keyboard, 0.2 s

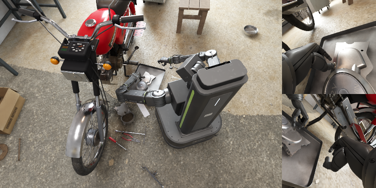R 89 1419 1088, -30 94 16, -84 -34 43, 8, tips 14 25 90, 15 54 92, 5 36 63, -8 34 56, -18 33 50. L -114 1494 986, 25 97 4, 12 0 -99, 4, tips 12 -27 105, 13 -51 106, 5 -36 62, -8 -34 55, -18 -33 50. Base. Camera 1551, -7 88 47, 100 7 0

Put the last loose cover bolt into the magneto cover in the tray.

L> a7 r16 s4 k1 q2 j2 z16 thumb 0 11 0 index 0 -11 0
